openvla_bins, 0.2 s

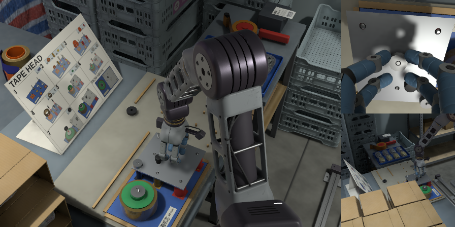R 11 120 1333, 0 69 73, -37 67 -64, 17, tips 19 -17 146, 18 17 146, -18 16 146, -18 -16 146. Base. Camera 1169, 0 -69 -72

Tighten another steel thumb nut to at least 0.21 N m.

128 130 130 128 90 86 36 128 128 128 128 128 128 128 128 128 128 128 128 128 128 128
